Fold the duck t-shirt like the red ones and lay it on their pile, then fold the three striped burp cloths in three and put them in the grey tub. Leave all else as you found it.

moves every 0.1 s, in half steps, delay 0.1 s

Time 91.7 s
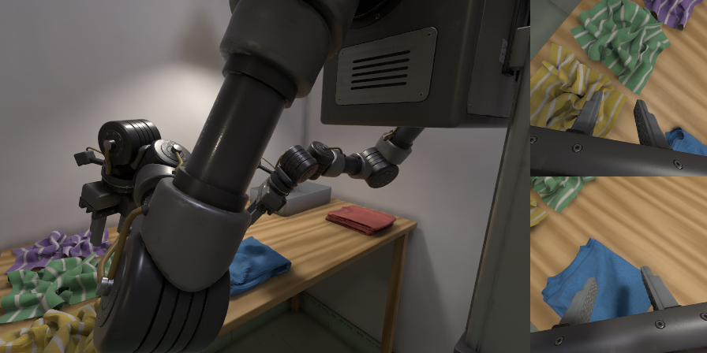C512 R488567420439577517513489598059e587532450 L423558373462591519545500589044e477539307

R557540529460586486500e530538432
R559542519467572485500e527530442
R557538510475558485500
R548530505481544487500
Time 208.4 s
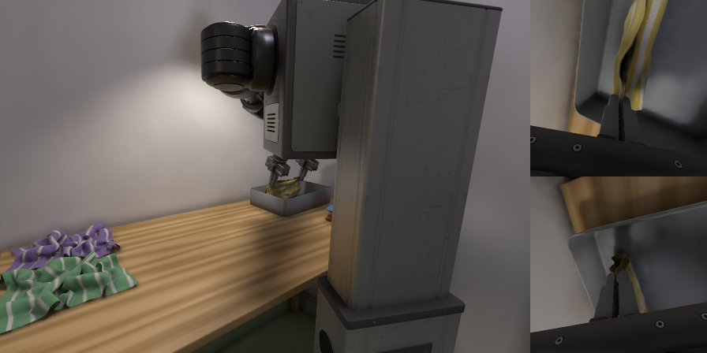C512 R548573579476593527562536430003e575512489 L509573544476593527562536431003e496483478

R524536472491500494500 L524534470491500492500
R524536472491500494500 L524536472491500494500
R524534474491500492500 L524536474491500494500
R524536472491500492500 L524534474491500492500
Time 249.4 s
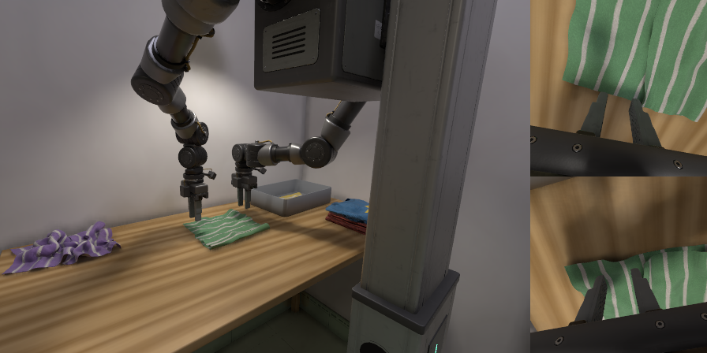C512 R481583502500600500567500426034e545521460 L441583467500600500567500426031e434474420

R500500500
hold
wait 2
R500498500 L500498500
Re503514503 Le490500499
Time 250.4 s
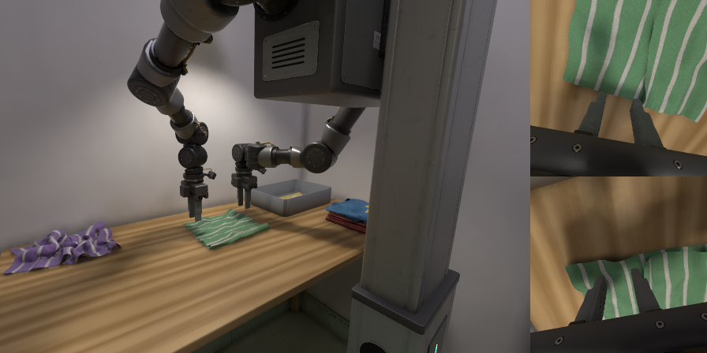C512 R481583502500600500567500426034e545525461 L441583467500600500567500426034e432475420

R500498500e505538510 Le481510497
Re503540511 Le481510497
Re502540513 Le481510497
Re502540513 Le484512497
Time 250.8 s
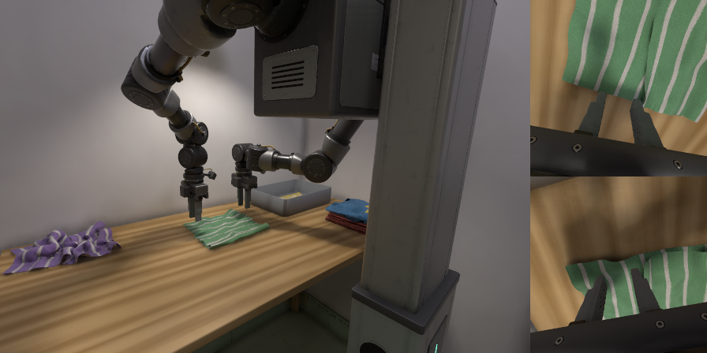C512 R481583502500600500567500426034e546533463 L441583467500600500567500426034e428477419

Re501538514 Le484512497
Re501538514 Le487512496
R500500500e499534513 Le489512498
Re499532513 Le490512496
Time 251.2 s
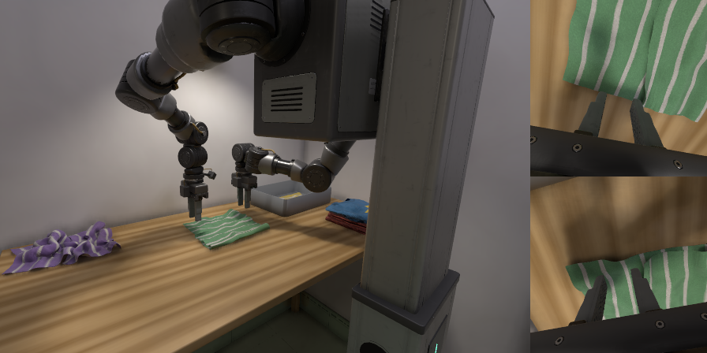C512 R481583502500600500567500426034e547542466 L441583467500600500567500426034e425480418

Re499526510 L500500500e491510498
Re499522507 Le494508497
R500500500e497518506 Le496506499
R500502500e499512504
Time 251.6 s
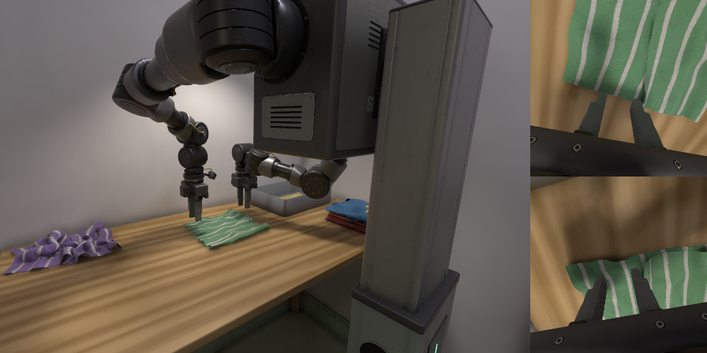C512 R481583502500600500567500426034e546548468 L441583467500600500567500426034e423482418

Re500506503 L501502499
hold
hold
hold
R495502506 L495500509
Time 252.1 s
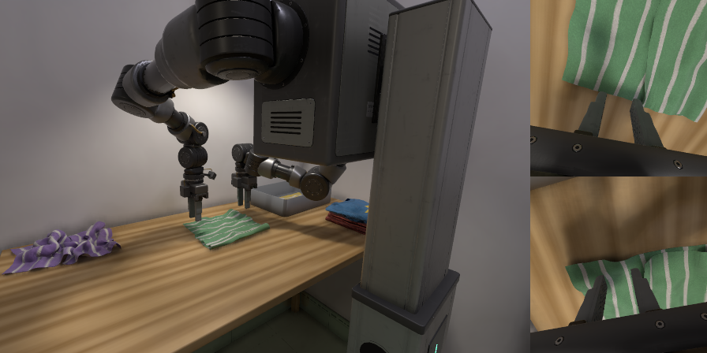C512 R481583502500600500567500426034e546549469 L441583467500600500567500426034e423482418

R488502516 L485502519
R480502528 L477504528
R476504535499500499503 L472506534499500499503
R475506534 L474506535
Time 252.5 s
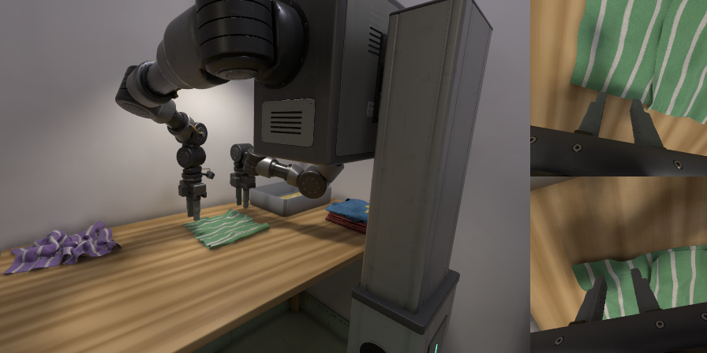C512 R479584505500600500567500426034e543547470 L439584469500600500567500426034e425483419

R478508531 L475508534
R480510528 L478510531500500500500
R483512528500500500500 L480512528
R482518526499500499500 L479520527499500499500
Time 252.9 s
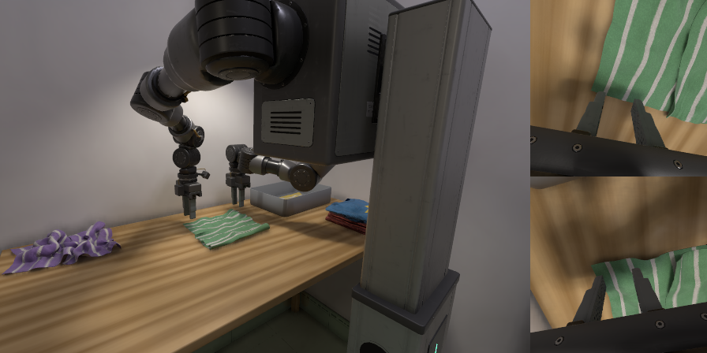C512 R474585512501600499567498426037e537542472 L433585477501600499567499426037e432485425

R483526522 L480528525
R487534518499500499500 L484536521499500499500
R495538512 L491538513
R497532506 L496532507
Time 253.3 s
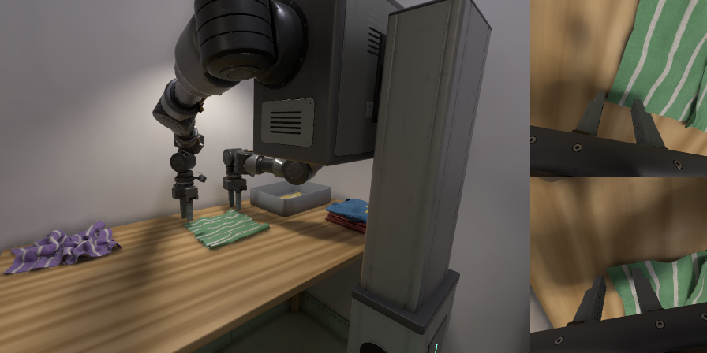C512 R470591517502600497567496426037e531538474 L428591482503600497567496426037e444493431

R500524500501500501494 L497522503500500503495
R499512499 L500512500
R500506497500500500489 L501504499500498500490
R501506499
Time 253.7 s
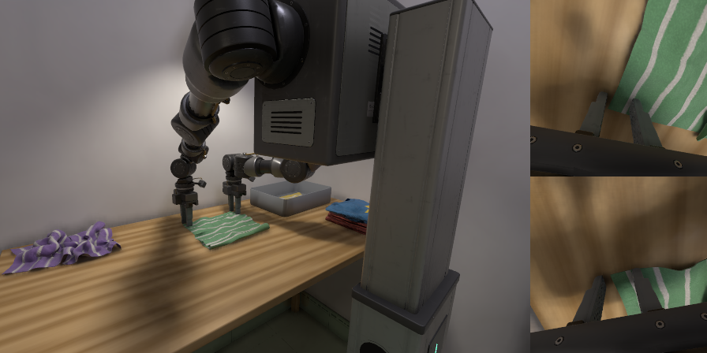C512 R470596518502600498567497426034e530537474 L428596483502600497567497425032e453500433

R503506500500500500492 L499506499500500500493
R503506497 L501506499
R503506497500500500496 L500506497500500500495
L500506497
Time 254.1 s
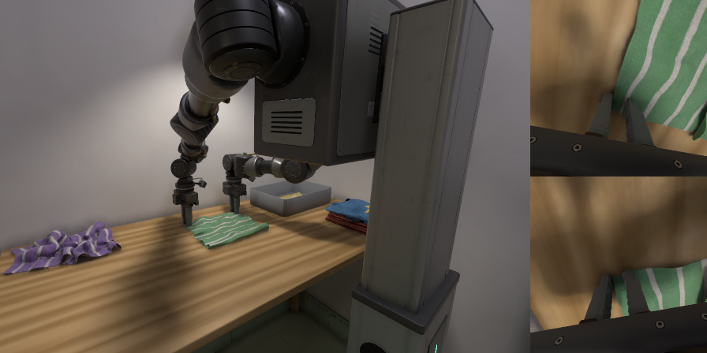C512 R470596518502600498567497426018e530537474 L429596483502600497567497426019e452500433

R503506500499500499495 L500506497500500500494
R504506498
R503506497500500500497 L500506497500500500497
hold
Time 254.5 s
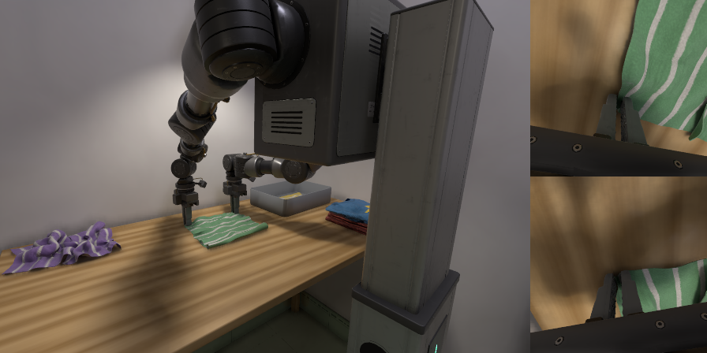C512 R470596517502600497567496426009e530537473 L429596483502600498567497426008e451499432

R504506498 L501506496
hold
R504506498 L503506497
hold
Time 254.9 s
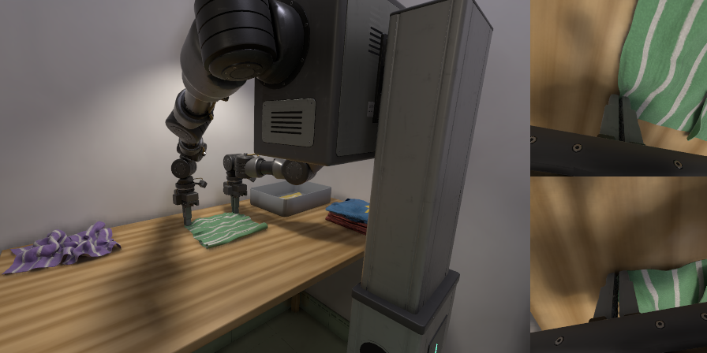C512 R470596517502600497567497426004e531538473 L429596482502600498567497426003e449498432

hold
hold
R506494497504500501500 L503496494503500503500
R507480495509500505500 L505482491506500505500
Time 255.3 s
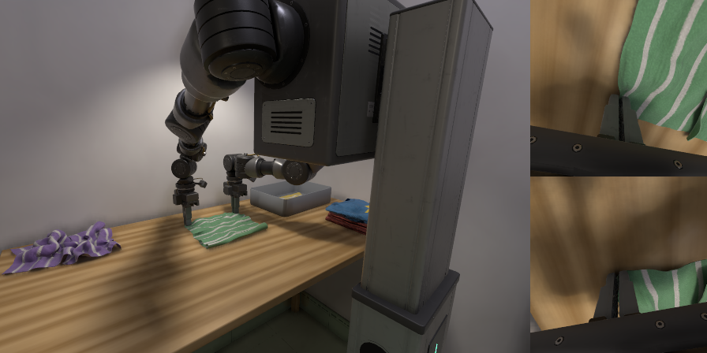C512 R471596517501600498567497426003e531538473 L429596482502600498567497426003e449498432

R508464491512500511495 L508464488512500511500
R511452485515500513500 L512450487515500513500
R517450478515500513500 L518444484516500515500
R520452475513500512500 L523448478515500513500
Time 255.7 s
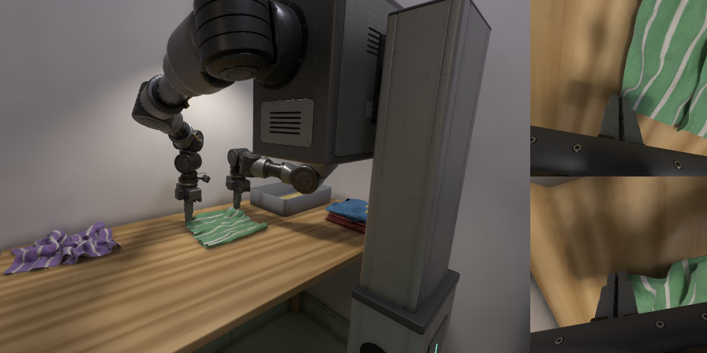C512 R472587514493599508567510426002e539545471 L431588480493600507567510426003e431490423

R523460472512500511500 L525456472513500509500e456466468
R524464468512500511500 L524462468513500509500
R526470465512500511500 L525472463512500511500
R528478463512500511500 L529478462510500509500
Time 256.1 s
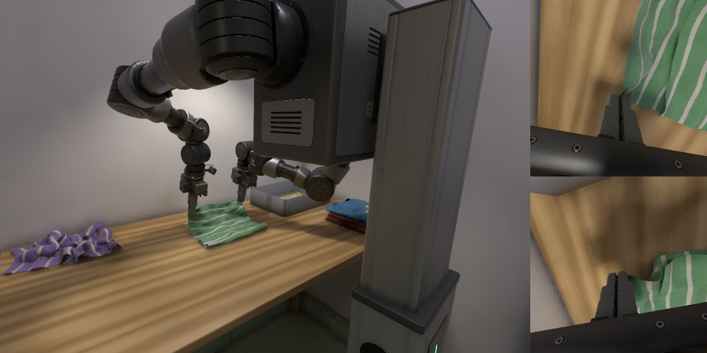C512 R477579508485597517565523428002e550551471 L436579473484597517565523428003e421483415

R531484460510500509500 L533484457510500509500
R532488459509500511500 L533488457510500509500
R530492457509500511500 L532494456510500509500
R530498457510500509500 L532498456510500509500
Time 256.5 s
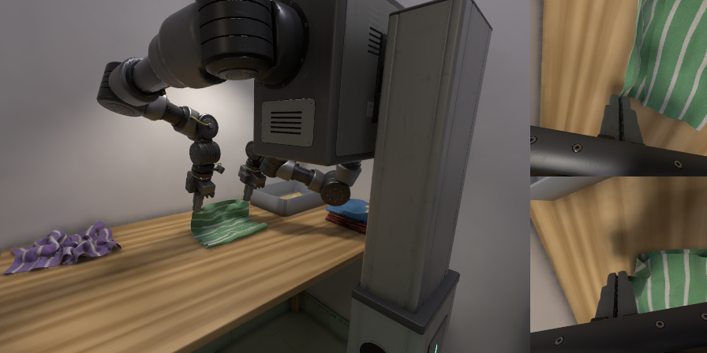C512 R484575499477594525563534430002e563554472 L443575465477594525563534430003e417482412

R530506457507500507500 L532506456506500508500
R532514459506500505500 L533514457505500507500e517502520
R531522460506500505500 L532520459506500505500e524496527
R529526462504500504500 L531526460504500504500e524508524
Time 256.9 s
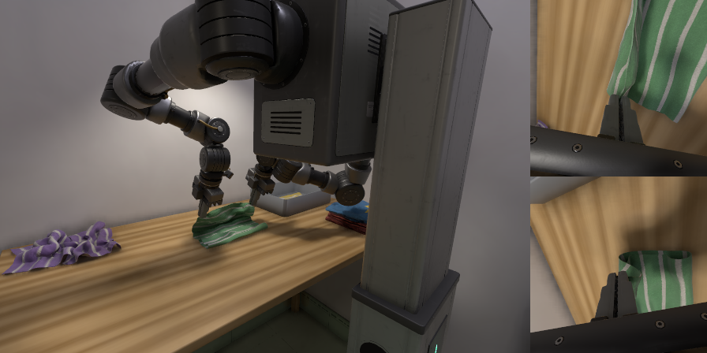C512 R490577490473591531561541432002e575555476 L450577455472591531561541433003e419484413

R529532462 L529534459
R528536463497500497500 L528538460496500499500
R525540463494500495500 L526540465494500495500
R524542465493500493500 L525542466493500493500
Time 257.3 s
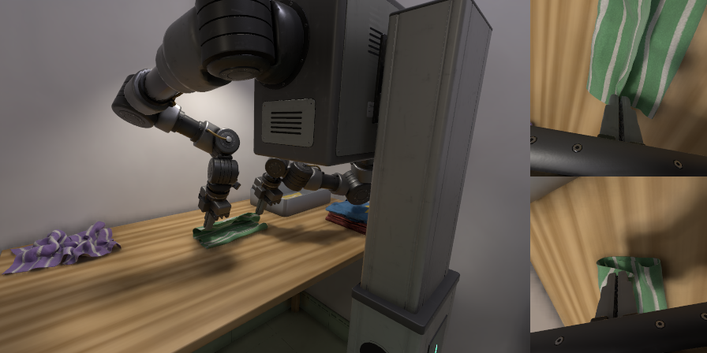C512 R497584482473591531561541432002e584555478 L456584447472591530561541432003e423488417

R524538470488500489500 L525538469488500489500
R523530472485500487500 L525530472484500485500
R519520476485500487500 L517520478485500487500
R512512484488500489500 L512512484488500489500
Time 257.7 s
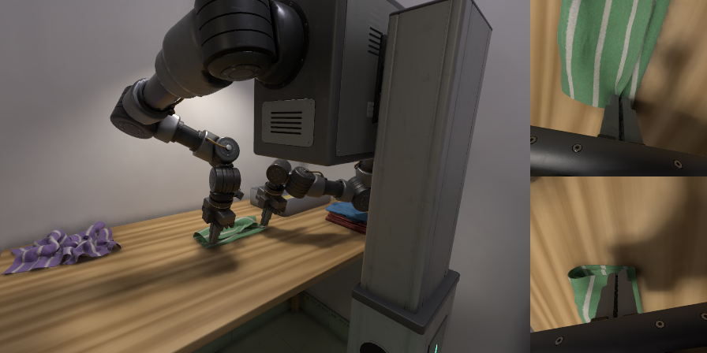C512 R502592476480595522564530429002e586558470 L462592440480595522564530429003e423495414

R507506493 L505506491493500493500e491510486
L503502497
hold
R500500500
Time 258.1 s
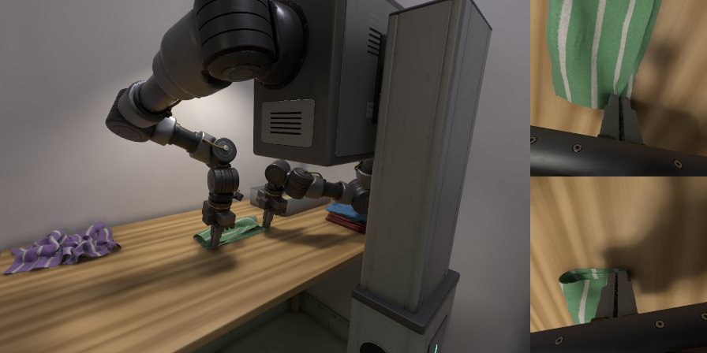C512 R503593474483597518565525428002e585560466 L463593439484597518565524428003e422497412

R500500500499500499500
R504500501496500496500 L499500499497500497500
R509500502494500495500 L500500497494500495500
R510502504494500495500 L500500497493500493500
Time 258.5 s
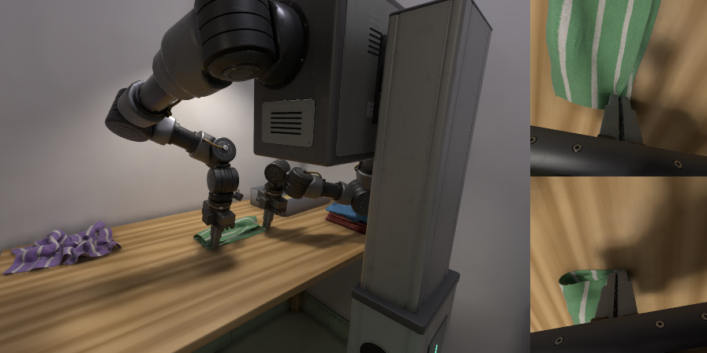C512 R503593475485597517565523427002e585560465 L463593439484597517565523428003e421497412

R510502504494500495510 L500502497494500495509
R506500503494500495500 L500500497496500496500
R501500501497500494521 L500500497496500496521
R499500499498500496500 L500498500496500496500
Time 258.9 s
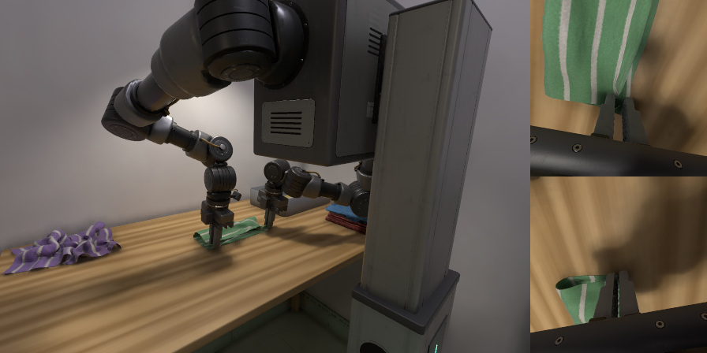C512 R505593475489599512566516427011e584561462 L463593438488599512566517427018e420496410

R499498499497500497516 L500498500497500497511
R500498500496500496500 L500498500497500497500
R500498500496500496511 L500500500497500497512
R497498500497500497500 L500500500496500496500
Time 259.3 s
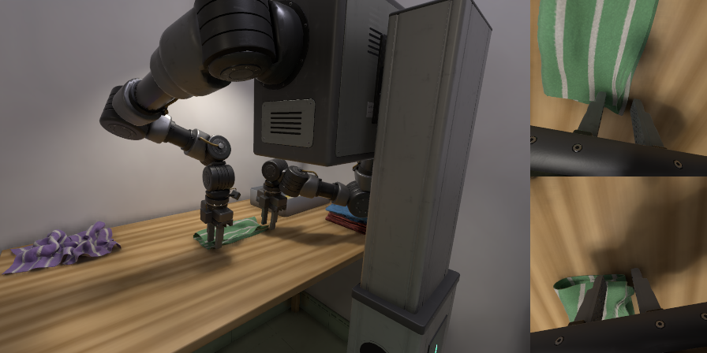C512 R505593475492599509566513426042e582561462 L463593438491599510567513427042e419496410

R499500499497500497500
L500498500499500499500
R500500500
hold
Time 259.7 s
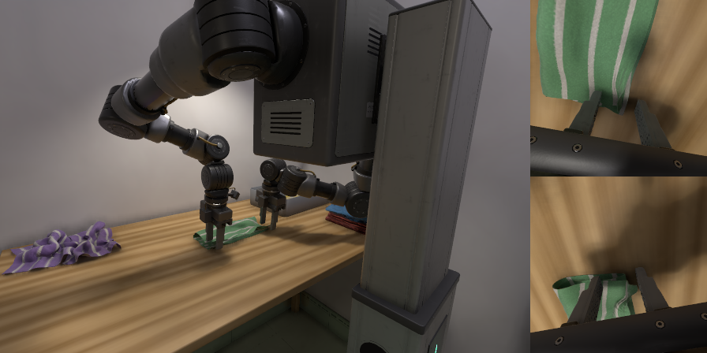C512 R504593475493599508567510426046e580561461 L462592438493599508567511426047e419495409

L500500500
hold
R493500499 L497502503
R486500498499500499500 L495502506499500499500
R484502497 L492504506
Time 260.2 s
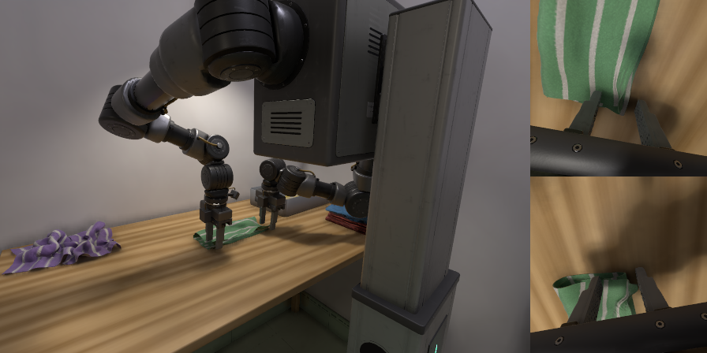C512 R504593475493599508567510426046e580561461 L462593438493599508567511426047e419495409

R484504497499500499500 L492508506499500499500
R489508498 L497512503
R494512500 L500514500
R500516500 L500512500
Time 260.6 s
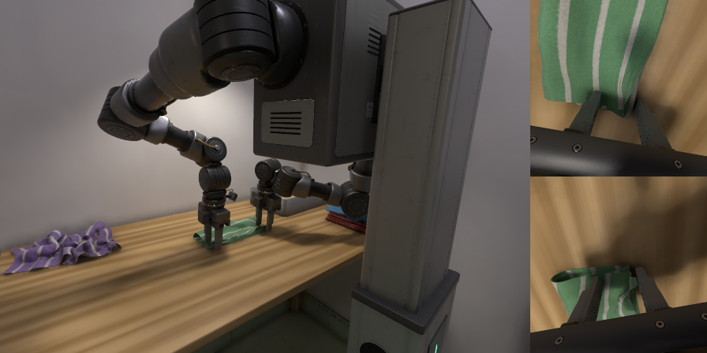C512 R501594474494600507567509426046e576561460 L461595439494600507567509426047e419496409

R501514499500500500490 L500510500500500500493
R499508501500500500490 L499510501
R497510503500500500490 L497510503500500500487
R493508507500500500495 L493508507
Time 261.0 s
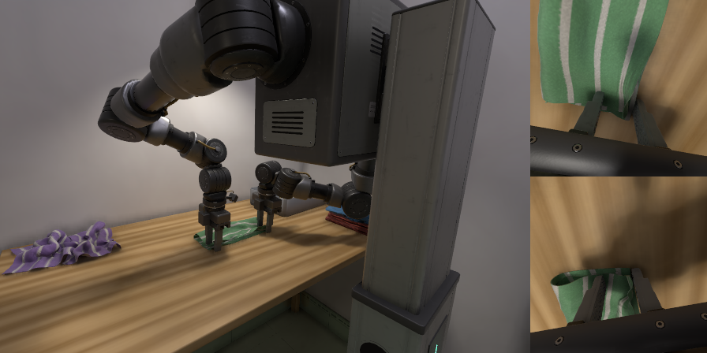C512 R501595474494600506567509426036e576561459 L462595439494600506567508426035e419497408

R492508509500500500490 L491508510501500501490
R492508509 L491508510501500501490
R496508504500500500490 L495508506501498501493
R497508506500500500490 L496508504
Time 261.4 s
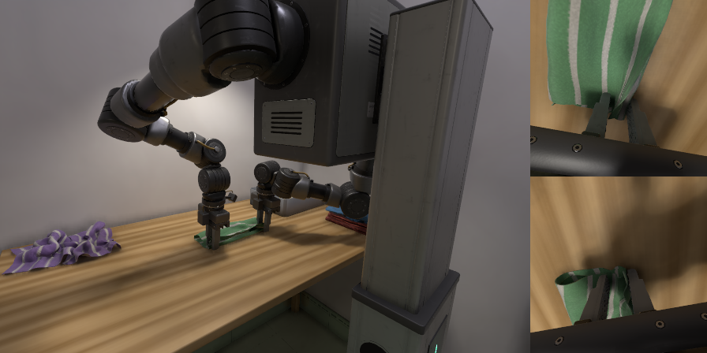C512 R500595475494600506567509426020e575561459 L460595440494600507566509426019e419497408

R499508504500500500494 L496508502499500499493
R497508503 L494508503
R499508504499500499493 L494508503499500499493
R497508506499500499493 L494508503500500500493
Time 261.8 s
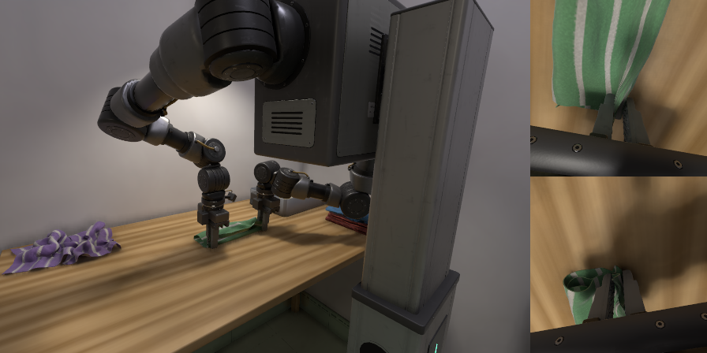C512 R499595475493600507567510426008e575561459 L460595441494600507567509426011e419497408

R497508506 L494508503500500500494
R497508506 L494508503500500500494
R497510506 L493510502
hold
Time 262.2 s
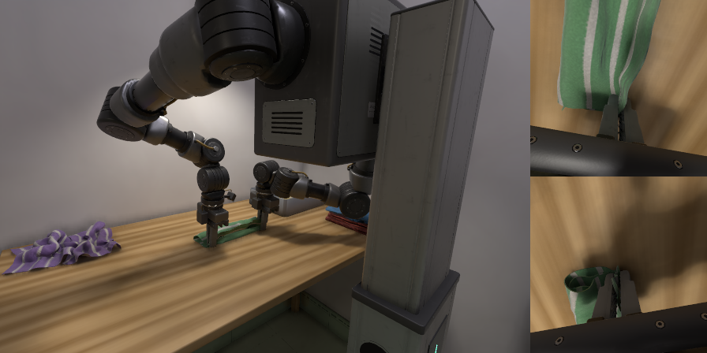C512 R499595476493600506567509426007e574561459 L460595441494600507567509426004e418496408

R500508506
hold
L496510499497500500490
hold
L496510499499500501500
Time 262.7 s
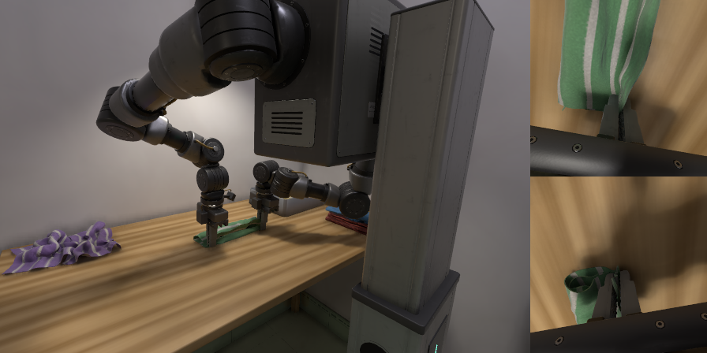C512 R499595476493600506567509426007e574561459 L460595442494600507567509426004e418496408

hold
hold
R499494504504500501500 L494496500502500504500
R497478506507500504500 L494478500505500507500
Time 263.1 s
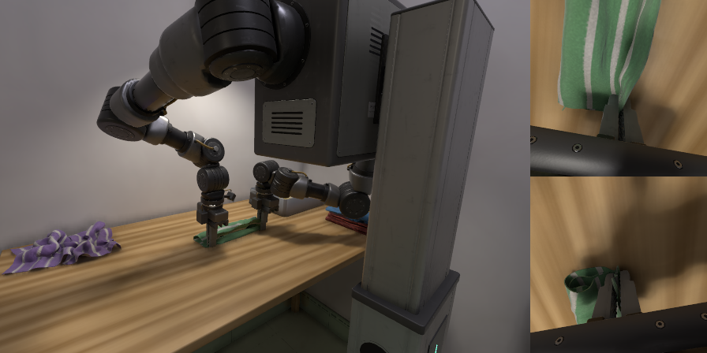C512 R499595476493600506567509426007e574561459 L460595442494600507567509426004e418496408

R496456510510500509500 L493456505510500509500e498464511
R495438509513500512500 L495438506513500512500
R493432510515500513500 L495432506515500513500
R492432512515500513500 L492432509514500515500e509438529
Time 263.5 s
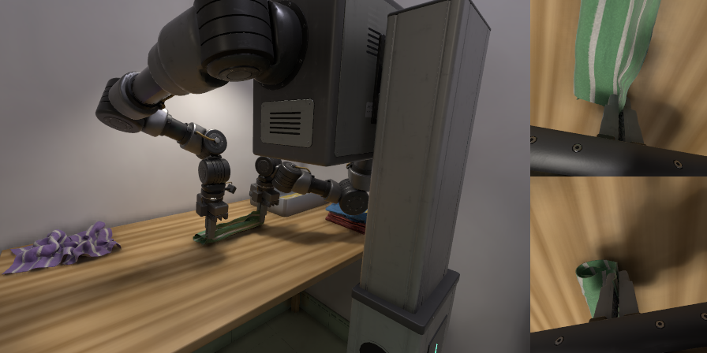C512 R497587478487598513566519427004e576559466 L458587443488598514566519427004e418490410

R489434515513500512500 L486434512514500515500e516424536
R487436518513500512500 L487438515512500514500e523420537
R484434521513500512500 L484438518513500512500e520418532
R481434521515500513500 L481436518513500512500e520426526
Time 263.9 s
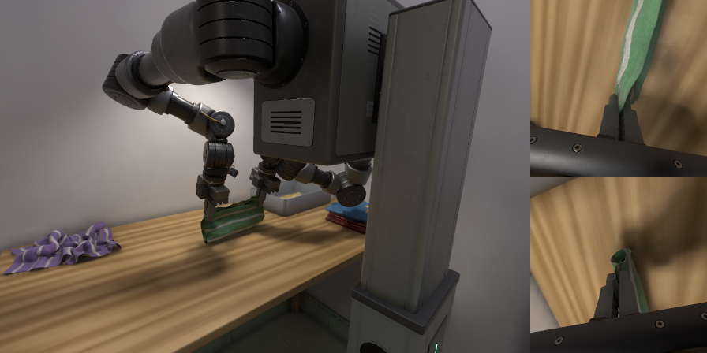C512 R495573480478595524563532430004e575555476 L456572445478595524563533430004e421475416

R480436522515500513500 L478436521513500512500e521432519
R479438527515500511500 L474438525514500515500e526426518
R475438531513502512500 L473438530514500515500e529428515
R472438531513500512500 L472438531515498513500e517440505
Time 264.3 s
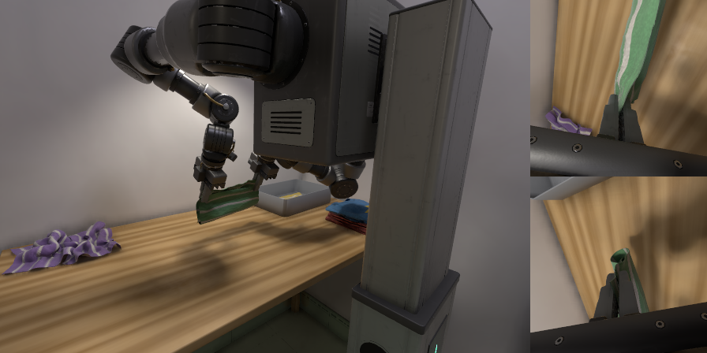C512 R491559485469589534560545434004e571550484 L452559450470589534559545434004e425459421

R471438533515500513500 L469438534515498513500e508450497
R471440533513500512500 L468440533513500512500e508456494
R475454528510500509500 L473454527510500509500e505466494
R480466522509500508500 L478466521509500508500e510468498
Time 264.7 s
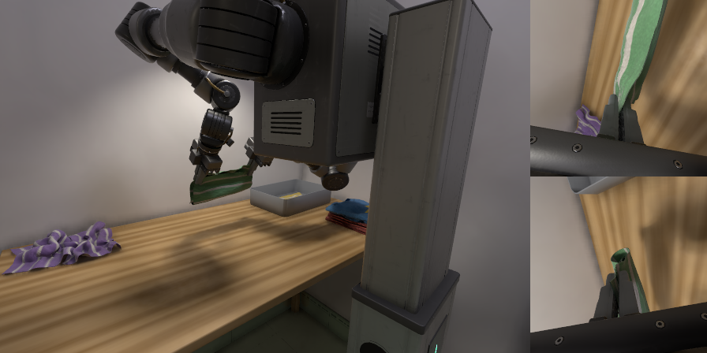C512 R485545492462582542555557439004e565545491 L445545457462582543555557439004e428447420

R489484512 L489484512e511480502
R499494504
hold
L499500499
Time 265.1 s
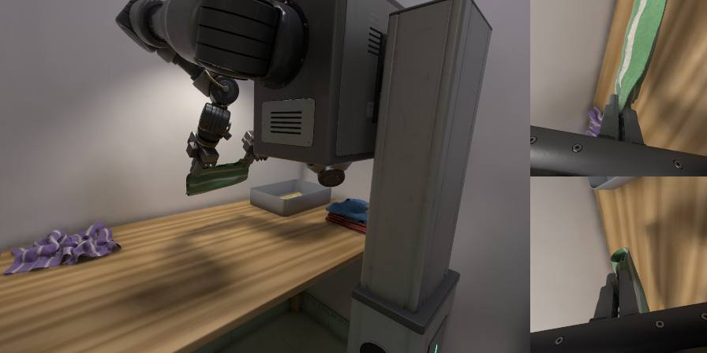C512 R482541495459579545553561441004e563542493 L443541460459579546553562442004e429443420

hold
hold
hold
hold
